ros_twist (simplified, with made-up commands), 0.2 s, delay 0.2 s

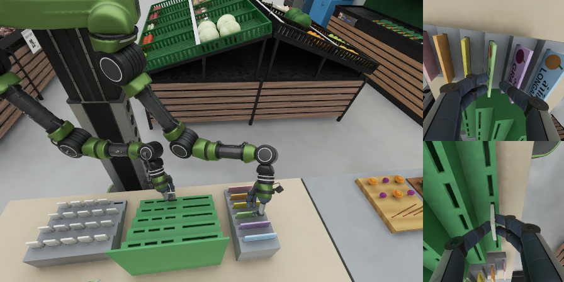R 305 345 908, 1 25 -97, -100 -2 -1, 2, tips 0 -9 145, 12 9 146, -12 9 146. L 435 682 978, 17 -17 -97, 99 4 17, 18, tips 0 18 146, 12 -17 146, -12 -17 146. Base. Camera 763 442 1730, -68 11 -72, 10 99 5

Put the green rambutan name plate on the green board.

right_twist: {linear: {x: -0.001, y: 0.005, z: -0.010}, angular: {x: 0.00, y: 0.00, z: 0.00}}
right_gripper: {position: 0.000}
right_thumb: {thumb_x: 0.000, thumb_y: 0.000, thumb_z: 0.000}
right_index: {index_x: 0.000, index_y: 0.000, index_z: 0.000}
right_middle: {middle_x: 0.000, middle_y: 0.000, middle_z: 0.000}
left_twist: {linear: {x: 0.001, y: 0.002, z: -0.012}, angular: {x: 0.01, y: -0.02, z: 0.00}}
left_gripper: {position: 0.018}
left_thumb: {thumb_x: 0.000, thumb_y: 0.000, thumb_z: 0.000}
left_index: {index_x: 0.000, index_y: 0.000, index_z: 0.000}
left_middle: {middle_x: 0.000, middle_y: 0.000, middle_z: 0.000}
cmd_vel: {linear: {x: 0.000, y: 0.000}, angular: {z: 0.00}}
